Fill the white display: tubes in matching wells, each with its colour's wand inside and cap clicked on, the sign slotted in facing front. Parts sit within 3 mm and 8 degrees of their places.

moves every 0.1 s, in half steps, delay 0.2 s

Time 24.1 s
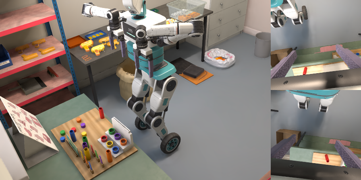C537 R454729666500600500558500418128e406672723 L495736612500600500558500419128e570669611

hold
B500500501
B501500505
B502500510
B503500515
B504500520
B505500525
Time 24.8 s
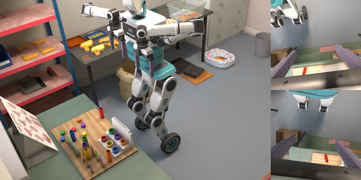C537 R454729664500600500560500420128e405672719 L497736611500600500560500420128e573669612

B506500530
L502500500 B506500534
B507500539
B508501543
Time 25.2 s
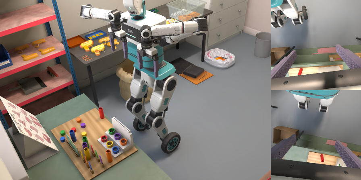C537 R457729659500600500566500425128e404672709 L504736609500600500566500425128e580670617

B510501547
R502500498 B510500551
B511500556
B511501560
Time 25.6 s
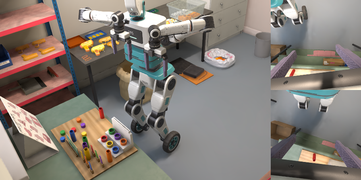C537 R463728650500600500575500434128e404672692 L517736608500600500576500434128e592670626

B512501563
B513501566
B513501569
B514501572
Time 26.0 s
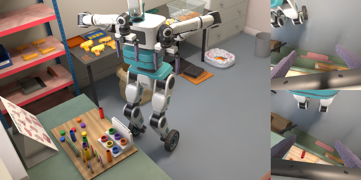C537 R474728640500600500586500449128e407672670 L534736608500600500586500450128e604670641

L502500500 B514501574
B515501577
B515501579
B516501581
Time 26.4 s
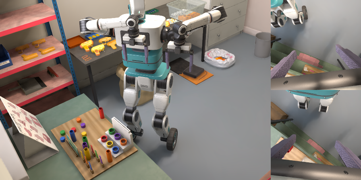C537 R488728631500600500595500470128e417672645 L553736613500600500595500470128e615670661

B516501582
B516501584
B516501585
B516501586
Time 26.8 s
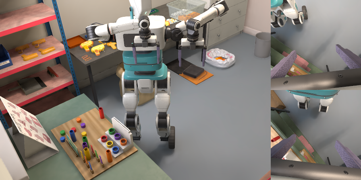C537 R505728625500600500600500494128e434672620 L573736624500600500600500494128e621670685

B517502586
B517502586
B516501586
B516501585
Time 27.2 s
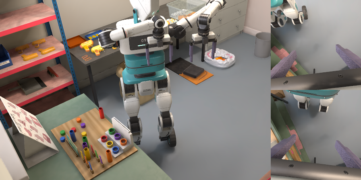C537 R525728623500600500598500520128e457672600 L591736640500600500598500521128e622670712

L500500502 B516501584
B516501584
B516501583
B516501581
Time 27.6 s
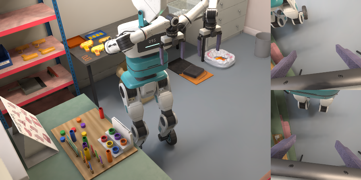C537 R544728626500600500589500545128e485672586 L604736660500600500589500545128e615670737

R500500500 B515501579
B515501576
B514501574
B514501572
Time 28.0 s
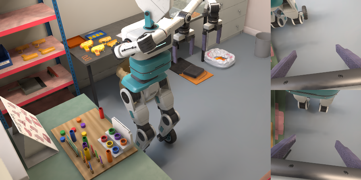C537 R561728634500600500576500565128e513672581 L611736681500600500575500566128e603670758

B513501569
B513501565
B512501562
B511501559
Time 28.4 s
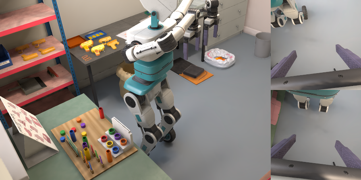C537 R575729644500600500560500580128e538672581 L613736700500600500560500580128e588670774

B510500555
B510500551
B509500547
L500500498 B508501543
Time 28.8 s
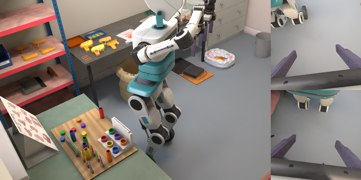C537 R583728654500600500545500589128e558672586 L611736717500600500545500590128e575670784

R500500500 B508501538
B507500534
B506500529
B504500524
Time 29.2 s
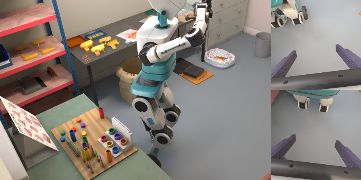C537 R589728662500600500533500594128e571672591 L608736728500600500533500594128e564670790

L500500500 B503500519
B503500514
R500500498 B502500510
L502500498
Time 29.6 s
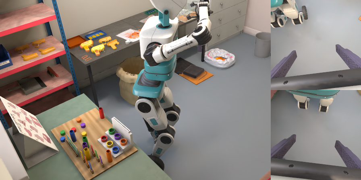C537 R591728667500600500526500596128e578672594 L606736733500600500526500596128e559670792

B501500499
B503500494
B505500488
B507500482
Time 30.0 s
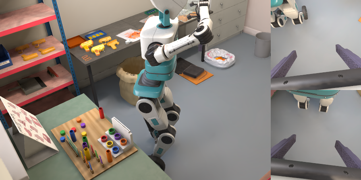C537 R591728667500600500526500597128e578672594 L606736734500600500525500597128e559670792

B509500477
R500500498 B511500472
R500500498 B513499467
B514499461
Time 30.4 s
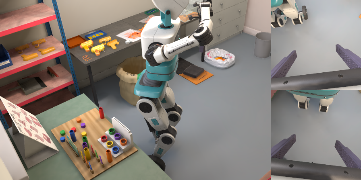C537 R594728662500600500531500595128e576672589 L613736727500600500531500595128e571669787

L500500498 B516499456
B519499451
B521499447
L502500498 B522499443
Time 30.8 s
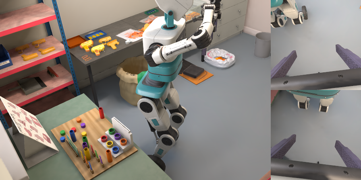C537 R598728650500600500543500590128e572672579 L625736713500600500543500590128e592669776

B523499439
B525499435
B526498431
R500500498 L500500498 B528498428
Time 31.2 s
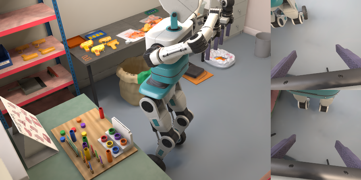C537 R603728632500600500558500581128e563672567 L640736689500600500558500581128e620669757

B529498425
B529498423
B530498421
B531498419
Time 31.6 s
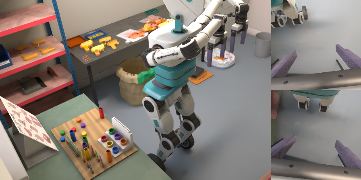C537 R603728609500600500575500566128e550672554 L652736656500600500575500566128e648669726

B532497417
B532497416
B532498415
B533498414
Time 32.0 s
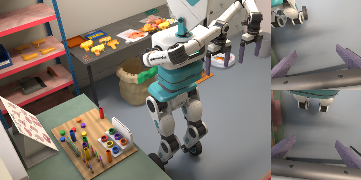C537 R598728584500600500589500546128e532672544 L657736617500600500589500546128e670669686

L500500500 B533497414
B533497415
B532497416
B531498417
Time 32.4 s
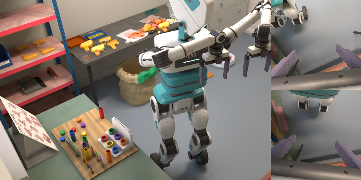C537 R585728560500600500598500521128e511672538 L651736577500600500598500521128e682669640

B531498419
B531498420
B530498422
B529498425
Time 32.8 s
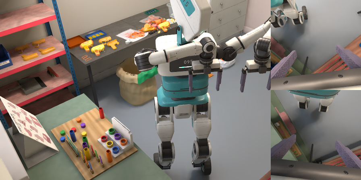C537 R568728541500600500600500496128e491672538 L636736541500600500600500496128e682669594

B527498428
B526498431
B525498434
B524499438
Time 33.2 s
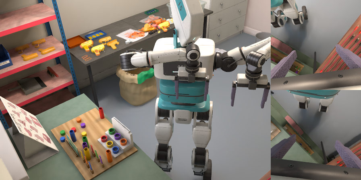C537 R549728528500600500596500473128e474672543 L615736512500600500596500474128e672669555

B522499442
B521499446
B519499451
B517499455
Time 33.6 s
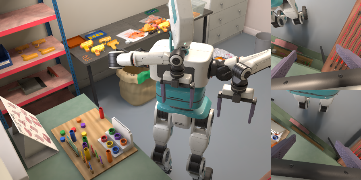C537 R531728521500600500590500456128e460672549 L593736493500600500590500456128e658669525

L502500500 B515500460
B513500466
R502500500 L502500500 B511500471
B509500476
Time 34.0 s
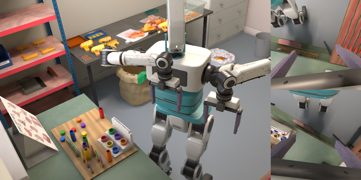C537 R518728518500600500583500445128e452672554 L576736482500600500583500445128e645669507

B507500481
B505500487
R502500500 L502500500 B503500493
hold
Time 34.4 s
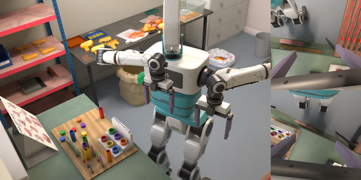C537 R511728517500600500579500439128e448672557 L567736477500600500579500439128e638669498

hold
hold
hold
hold
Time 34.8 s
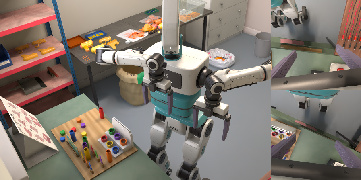C537 R511728517500600500579500438128e448672557 L566736477500600500579500439128e638670498

R500508500e500508500 L500508500e500508500
R500524500e500524500 L500524500e500524500
R500538500e500538500 L500538500e500538500
R500542500e500542500 L500542500e500542500
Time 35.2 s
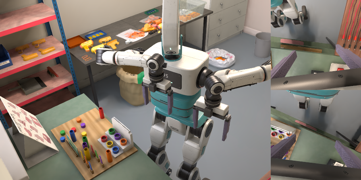C537 R511731517500600500579500438128e448674557 L566738477500600500579500439128e638672498

R500538500e500540500 L500538500e500540500
R500526500e500528500 L500526500e500528500
hold
hold
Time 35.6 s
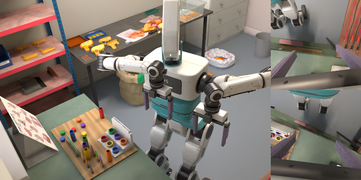C537 R511739517500600500579500438128e448683557 L566746477500600500579500439128e638680498

hold
hold
R482512498500500500460
R462526496500502500460
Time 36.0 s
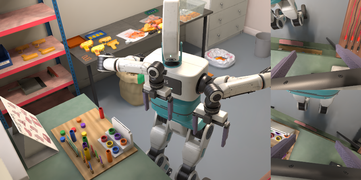C537 R511739517500600500579500438128e448683557 L566746477500600500579500439128e638680498

R439542491500504500460
R423552488500508500500
R417556489500510500460
R416556491500510500460
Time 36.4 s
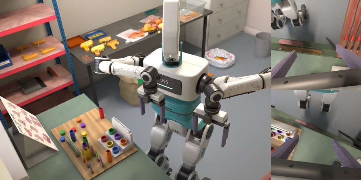C537 R498747515500600500577500436088e440689561 L566746477500600500579500439128e638680498

R417558489500510500460
R417558489500510502460
R415556489500510502500
R415556489500510500500e471528531
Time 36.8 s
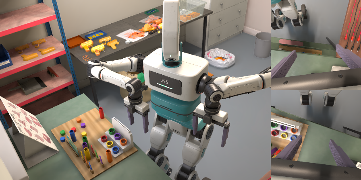C537 R480760513501600500572500430088e429698568 L566746477500600500579500439128e638680498

R417556489500510500460
R417556489500510502479
R417558487500510502500
R419558489500510502500
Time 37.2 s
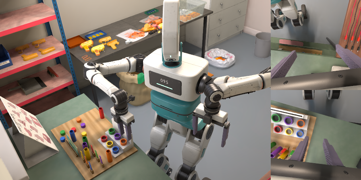C537 R462772510501600501566500425044e423704575 L566746477500600500579500439128e638680498

R421556489498510500500
R429552490498508500500
R447542492
R464528494
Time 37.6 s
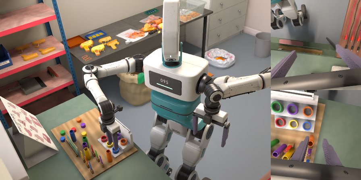C537 R444785508501600500561500420044e420712579 L566746477500600500579500439128e638680498

R482514496500500502500
hold
R502500500
hold
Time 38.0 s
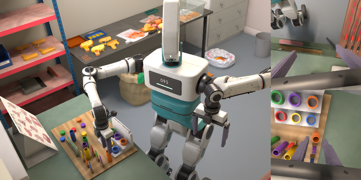C537 R440789507500600500560500420044e419714579 L566746477500600500579500439128e638680498

hold
hold
R500512500
R500526500
R500534500
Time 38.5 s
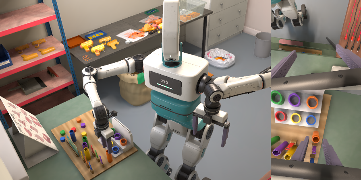C537 R440789507500600500560500420044e419714579 L566746477500600500579500439128e638680498

R500534500498500500500
R500528500
R500518500500500500479
R500510500
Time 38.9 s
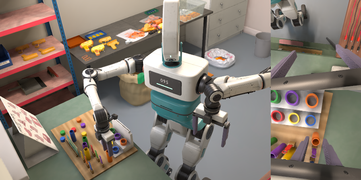C537 R440796507500600500560500420044e419718579 L566746477500600500579500439128e638680498

R500506500
hold
hold
hold
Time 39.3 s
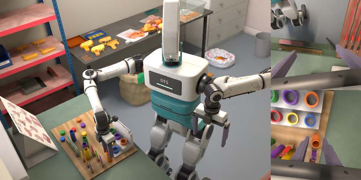C537 R440798507500600500560500420026e419718579 L566746477500600500579500439128e638680498

hold
R500500500500500500495
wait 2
R504478502
R509454509500502500500
R521436526500508500500
R537430548500514500500e488458537
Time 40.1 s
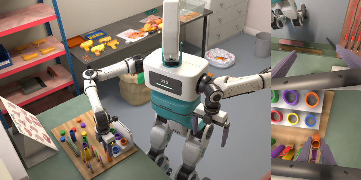C537 R440795508500600500560500420026e419716580 L566747477500600500579500439128e638680498

R549438564500516500500e487460543
R557454572500516498500e490472541
R559474571502514498500
R553490564502512498500
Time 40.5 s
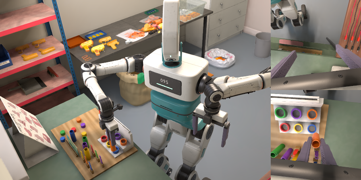C537 R449781519499600499552499415026e416708588 L566746477500600500579500439128e638680498

R535512544
R518524524
R509520509
R504508502500502500500
